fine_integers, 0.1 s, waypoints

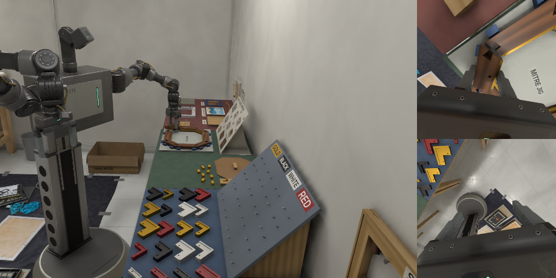R 450 -374 1172, 0 0 -100, 0 -100 0, 110. L 84 763 856, 0 0 -100, 98 -19 0, 46. Base. Camera 1412 -1010 1643, -47 80 -37, 85 52 5
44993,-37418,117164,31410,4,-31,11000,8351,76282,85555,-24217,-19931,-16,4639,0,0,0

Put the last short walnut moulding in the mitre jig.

44998,-37441,117155,31413,3,-14,11000,8319,76383,85018,-24218,-19927,-15,3852,4,1,6
